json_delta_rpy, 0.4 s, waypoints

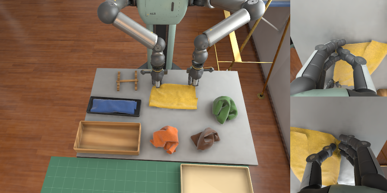R 486 -19 799, -3 0 -100, -100 -9 3, 4, tips 0 -15 145, 23 10 147, 0 7 147, -23 9 147. L 490 200 817, 2 1 -100, 100 0 2, 0, tips 0 4 143, 23 8 143, 0 -11 150, -23 3 143. Base. Camera 1269 -16 1870, -54 -6 -84, -5 100 -4

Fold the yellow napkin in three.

{"right": {"position": {"x": 1.4, "y": -0.2, "z": -2.1}, "rotation": {"roll": 0.2, "pitch": 0.1, "yaw": -0.2}, "grip": 0.00, "thumb": {"thumb_x": 0.0, "thumb_y": 3.8, "thumb_z": -0.2}, "index": {"index_x": 0.0, "index_y": -7.8, "index_z": 0.1}, "middle": {"middle_x": 0.0, "middle_y": -6.6, "middle_z": -1.1}, "ring": {"ring_x": 0.0, "ring_y": -8.8, "ring_z": 0.0}}, "left": {"position": {"x": 0.1, "y": -0.1, "z": 0.0}, "thumb": {"thumb_x": 0.0, "thumb_y": -12.1, "thumb_z": -6.3}, "index": {"index_x": 0.0, "index_y": -0.5, "index_z": 0.5}, "middle": {"middle_x": 0.0, "middle_y": 17.0, "middle_z": -7.0}, "ring": {"ring_x": 0.0, "ring_y": 0.7, "ring_z": 0.2}}, "base": {"forward": 0.3, "left": 0.6, "turn_left": 0.0}}
